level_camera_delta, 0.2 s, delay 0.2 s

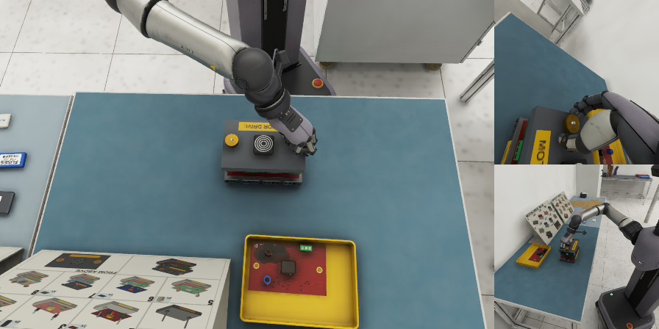R 69 656 305, -1 100 1, 79 2 -62, 33, tips 13 16 105, 20 62 105, 5 62 105, -8 34 54. Base. Camera 775, -4 93 36, 100 5 0

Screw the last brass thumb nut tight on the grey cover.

R500500498499389498499t500500500i500499500m500500501r500500500 B500500500
